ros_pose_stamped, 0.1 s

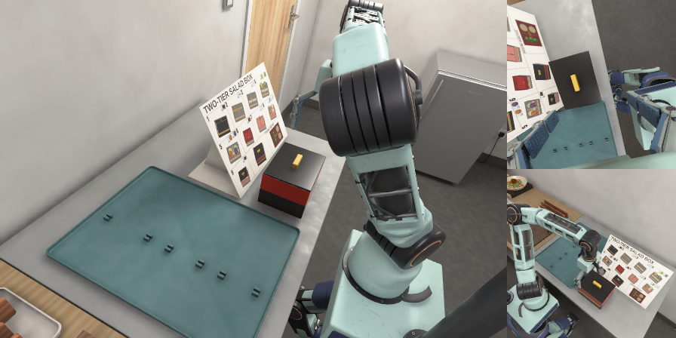R 257 -192 256, 1 0 -100, -100 0 -1, 138. Base. Camera 197 483 663, 24 -73 -64, -90 -41 12
pose: {position: {x: 0.2574, y: -0.1920, z: 0.2555}, orientation: {x: -0.708, y: 0.706, z: -0.003, w: 0.004}}
gripper: {position: 0.1379}
base: {forward: 0.0000, left: 0.0000, turn_left: 0.000}

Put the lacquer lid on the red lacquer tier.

finished: true
